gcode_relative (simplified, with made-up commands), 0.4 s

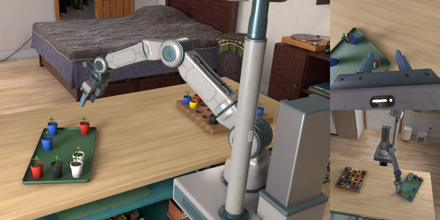R 739 338 135, 44 24 -87, 47 -88 -1, 52. Base. Camera -780 771 779, 81 -44 -40, -46 -89 3

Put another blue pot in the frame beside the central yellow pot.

G91 G1 X6.1 Y95.7 Z-5.1 A2.6 B-4.9 C4.1 S52.2
